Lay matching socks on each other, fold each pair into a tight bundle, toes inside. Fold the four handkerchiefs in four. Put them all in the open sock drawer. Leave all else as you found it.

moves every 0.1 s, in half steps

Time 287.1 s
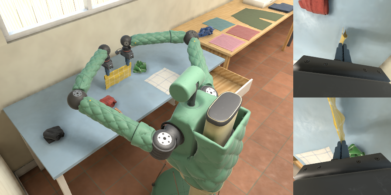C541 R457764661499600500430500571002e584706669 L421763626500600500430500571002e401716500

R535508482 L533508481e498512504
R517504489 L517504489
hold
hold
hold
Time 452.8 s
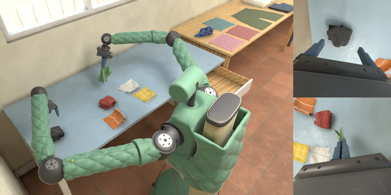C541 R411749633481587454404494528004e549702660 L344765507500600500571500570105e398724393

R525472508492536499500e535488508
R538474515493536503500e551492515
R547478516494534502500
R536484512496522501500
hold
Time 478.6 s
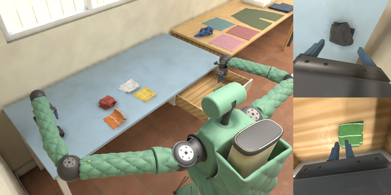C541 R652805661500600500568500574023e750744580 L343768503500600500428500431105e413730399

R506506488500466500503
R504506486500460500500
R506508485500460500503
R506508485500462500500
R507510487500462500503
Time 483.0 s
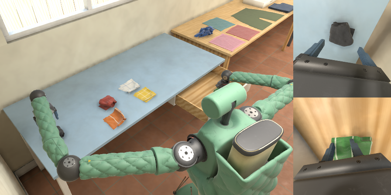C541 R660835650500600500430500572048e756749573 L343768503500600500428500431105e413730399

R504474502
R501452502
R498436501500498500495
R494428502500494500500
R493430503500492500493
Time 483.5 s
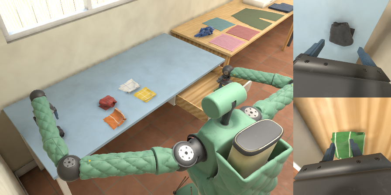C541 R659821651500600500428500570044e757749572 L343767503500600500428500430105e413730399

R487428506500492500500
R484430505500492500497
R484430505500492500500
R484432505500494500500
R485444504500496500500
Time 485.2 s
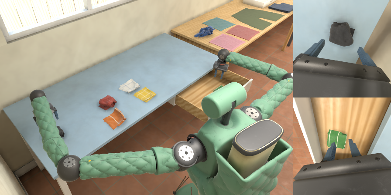C541 R644787653500600500412500547041e747743584 L343767503500600500428500430105e413730399

R404456495500466500500
R403470494500466500500
R397478490501466502500
R396484486501468502500
R392486484500470500500
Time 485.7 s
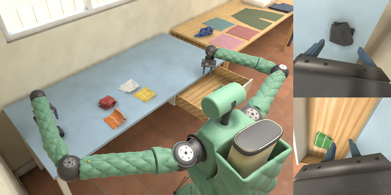C541 R618779652500600500402500519041e730736599 L343768503500600500428500431105e413730398

R395490484500474500500e411474559
R394490483498476501500
R395490482500476503500
R396492479501476502500
R393492479501476502500e401482546
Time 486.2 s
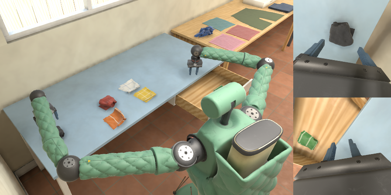C541 R587776648500600500400500493041e709730612 L343768503500600500428500430105e413730398

R396492479500478500500
R396494476500476500500
R396494473500476500500
R396496473498474501500e394488531
R397496470500474503500
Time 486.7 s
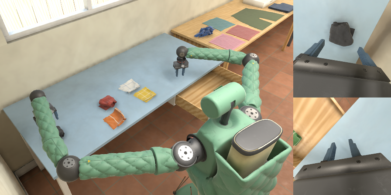C541 R559775642501600500404501472041e684726621 L343768503500600500428500431105e413730398

R397498468500476503500
R396504463500476503500
R397508465498476504500e393504517
R401512464498478504500e395506513
R402516461498478504500e395512510
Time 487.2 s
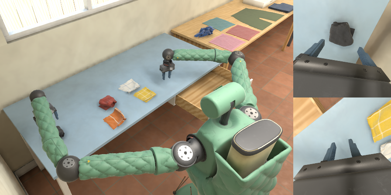C541 R532777633499600498412498452041e660725626 L343768503500600500428500431105e413730398

R403520460498478504500e397514506
R402526455498476504500
R407530454499476506500
R412532455499478506500
R430526461498482504500
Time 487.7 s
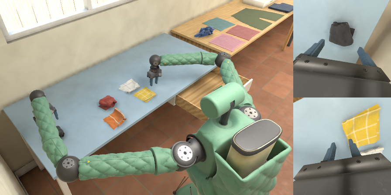C541 R507785623496600497424495435041e637729627 L343768503500600500428500431105e413730398

R449520469497484503500
R476508483
R495502494
hold
hold
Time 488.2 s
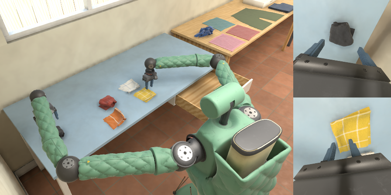C541 R500788619495600495429493430041e630732626 L343768503500600500428500431105e413730398

hold
hold
hold
R503496500
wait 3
R505520503e490512500
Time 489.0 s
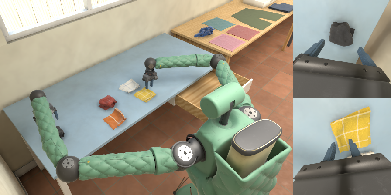C541 R500788619495600495429493430041e630732626 L343768503500600500428500431105e413730398

R506542508e490518500
R508556507e488532502
R505550503e488536502
R503528500e487520500
Re486510498
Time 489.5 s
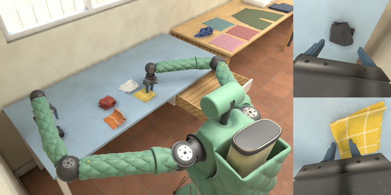C541 R501799620495600495429493430041e630736627 L343768503500600500428500431105e413730398

R502498499
hold
hold
R503500500
R502502499
R502504499
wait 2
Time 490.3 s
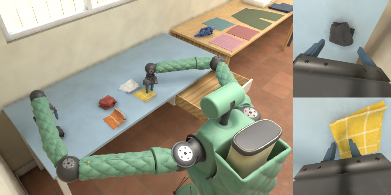C541 R501799620496600495429494430041e630736627 L343768503500600500428500431105e413730398

R503504497500500500497
hold
R502502499498500501496
R500502497
R499502496
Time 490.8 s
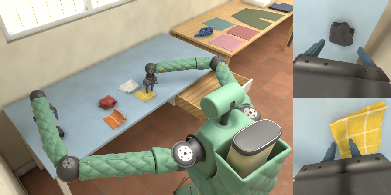C541 R501799620496600496428494430041e630736627 L343768503500600500428500431105e413730398

R498502494498500504500
R497502493498500504497
R495502491497500503500
R495502491495500504497
R495502491
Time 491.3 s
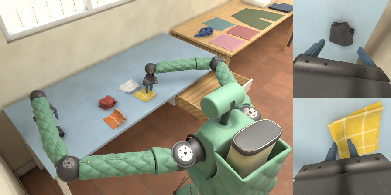C541 R500799619494600494428492431034e630737627 L343768503500600500428500431105e413730398

R497502493497498505497
R495500491494498505500
R495500491494500505497
R495500491493500508500
R497500493493500508497
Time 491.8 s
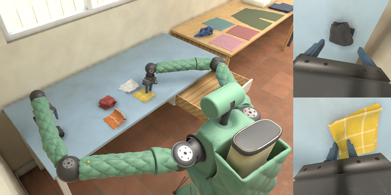C541 R498799618490599491429486431026e630738627 L343768503500600500428500431105e413730398

R497500493493500508500
R495500494494500505497
hold
R500500497498500501497
hold
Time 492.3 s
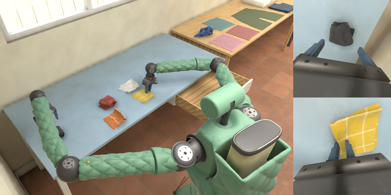C541 R498799617488599488430483431021e631740627 L343768503500600500428500430105e413730398

R502500499500500503497
hold
R503500500498500501497
hold
R502500499500500500497
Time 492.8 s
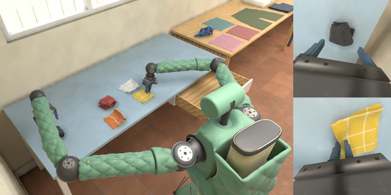C541 R498799617488598488430482431012e631740627 L343768503500600500428500430105e413730398

hold
R502498499500500500497
hold
R503498500500500500497
hold
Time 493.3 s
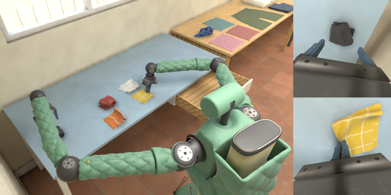C541 R497799617488599488430483431004e631740627 L343768503500600500428500431105e413730398

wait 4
R504502499500500500490
hold
hold
hold
R503504500
hold
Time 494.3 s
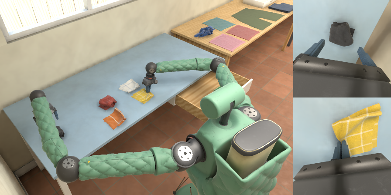C541 R497798617488598487430482431003e631740627 L343768503500600500428500430105e413730398

hold
R503490497
R500474497
R497452493503502497500
R493434488503502497500
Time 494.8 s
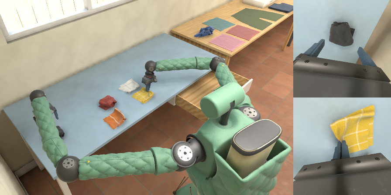C541 R496792616489599488429484431002e630738627 L343768503500600500428500431105e413730398

R486424483506500495500
R485428481508500494500e454454488
R486428483508500491500e450452486
R492424491508500491500e457452485
R499424496507500492500e466460486
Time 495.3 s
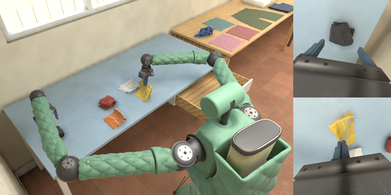C541 R493774612495600495428493430002e623725624 L343768503500600500428500431105e413729398

R508424504508500494500e474460487
R516428510508500494500e486462488
R527434517508500494500
R541454529
R553470540
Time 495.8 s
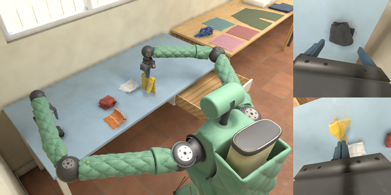C541 R499759617500600500428500430002e625715623 L343768503500600500428500431105e413730398

R560486546
R560490546
R561492544e539508507
R558494540e538506505
R548494534e527508504
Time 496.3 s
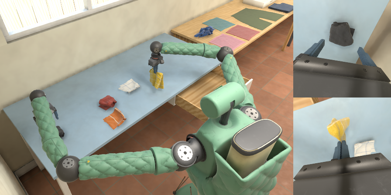C541 R514758628500600500428500430002e639715624 L343768503500600500428500430105e413730398

R536496525e515508503
R520498515
hold
hold
hold
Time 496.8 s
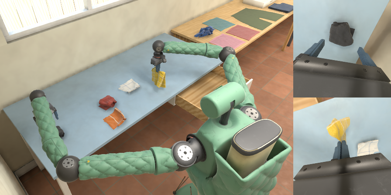C541 R517758631500600500428500430002e643716625 L343768503500600500428500431105e413730398

hold
hold
hold
hold
hold
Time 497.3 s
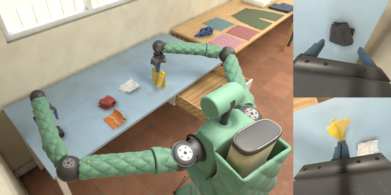C541 R517758631500600500428500430002e643716625 L343768503500600500428500431105e413730398

hold
hold
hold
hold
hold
